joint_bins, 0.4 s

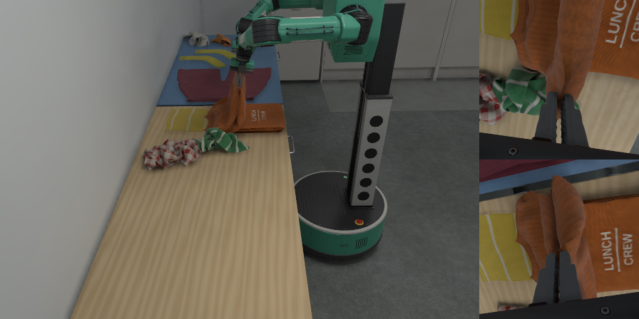R joints 77 42 -90 111 68 -81 -18, 560 -163 1051, 18 1 -98, -98 1 -18, 3. L joints 98 25 -116 106 -101 65 -5, 560 73 1050, 18 0 -98, -98 0 -18, 6. Torso joints 804. Base. Camera 492 1949 1896, 3 -82 -57, -100 -2 -3

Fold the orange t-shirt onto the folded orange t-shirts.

127 129 128 131 127 128 130 1 128 128 127 131 124 128 133 16 128 128 128 128
